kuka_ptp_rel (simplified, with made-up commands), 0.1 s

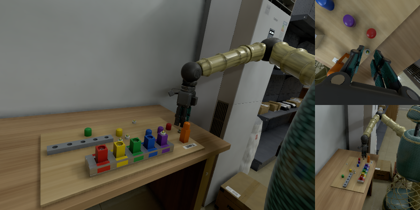R joints 114 43 62 126 -82 -71 -122, 583 -118 70, 0 0 -100, 32 -95 0, 30. Torso joints 504. Camera 162 448 355, 69 -65 -30, -65 -75 13

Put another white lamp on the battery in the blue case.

PTP_REL {A1 -0.39, A2 -0.15, A3 -0.46, A4 0.01, A5 -0.65, A6 0.52, A7 0.23}
GRIP(25.3)
